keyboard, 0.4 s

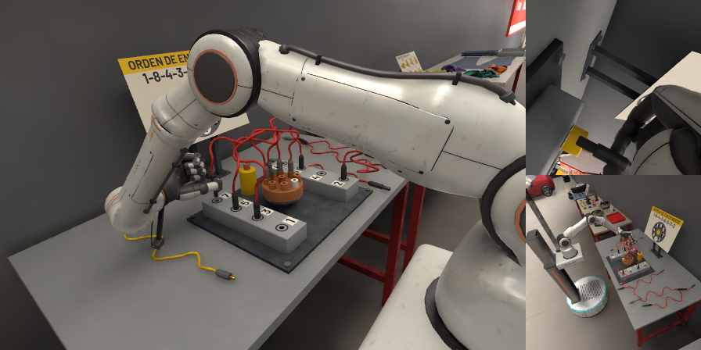R -151 377 804, 86 14 49, -49 -4 87, 0, tips 25 51 153, 26 81 155, 9 64 89, -14 61 80, -31 60 72. Base. Camera 1328, -3 43 90, 100 7 0

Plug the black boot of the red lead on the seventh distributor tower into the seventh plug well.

> d1 f12 w1 x1
